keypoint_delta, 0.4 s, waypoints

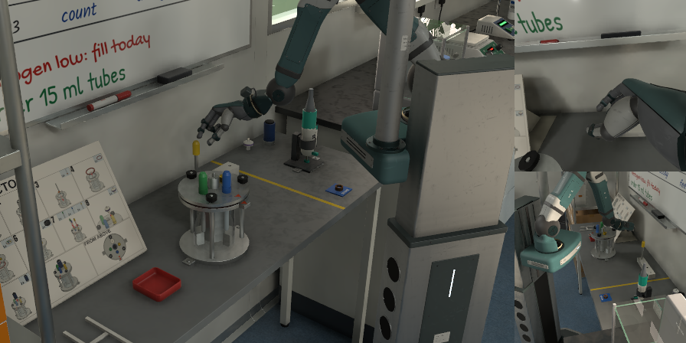R -120 728 1644, -58 71 -41, -58 0 81, 20, tips 15 22 124, 16 71 126, 6 43 74. Base. Camera 956, 1 45 89, 100 -2 0

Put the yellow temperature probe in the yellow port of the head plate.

R474540596479500525495500523t500500501i500500500m500500499 B500500500
